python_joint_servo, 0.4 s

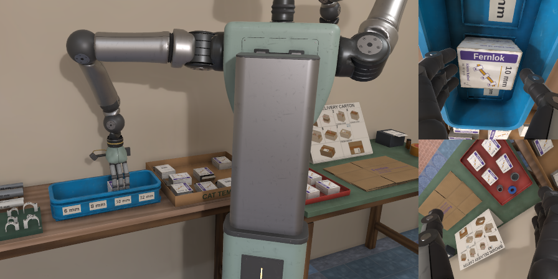R joints 139 23 -127 97 -71 42 66, 536 -161 1292, 0 0 -100, 0 100 0, 126, tips 0 -75 145, 23 74 147, 0 74 147, -23 74 147. L joints 76 111 -124 109 -44 -9 -60, 164 583 882, 0 -1 -100, 80 60 0, 89, tips 0 55 145, 23 -51 147, 0 -51 147, -23 -51 147. Torso joints 876. Base. Camera -1098 -35 1488, 93 19 -30, 21 -98 2
right.servo_j([2.430, 0.403, -2.217, 1.686, -1.248, 0.740, 1.145])
right.gripper.move(0.126)
right.move_thumb(0.000, -0.075, 0.145)
right.move_index(0.023, 0.074, 0.147)
right.move_middle(0.000, 0.074, 0.147)
right.move_ring(-0.023, 0.074, 0.147)
left.servo_j([1.330, 1.941, -2.159, 1.903, -0.764, -0.151, -1.053])
left.gripper.move(0.089)
left.move_thumb(0.000, 0.055, 0.145)
left.move_index(0.023, -0.051, 0.147)
left.move_middle(0.000, -0.051, 0.147)
left.move_ring(-0.023, -0.051, 0.147)
torso.move(0.876)
base.move(0.000, 0.000, 0.000)

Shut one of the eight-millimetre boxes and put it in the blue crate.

right.servo_j([2.431, 0.397, -2.219, 1.675, -1.250, 0.746, 1.138])
left.servo_j([1.340, 1.916, -1.987, 2.056, -0.962, -0.203, -0.868])
left.gripper.move(0.098)
left.move_thumb(0.000, 0.060, 0.145)
left.move_index(0.023, -0.059, 0.147)
left.move_middle(0.000, -0.058, 0.147)
left.move_ring(-0.023, -0.058, 0.147)
torso.move(0.874)
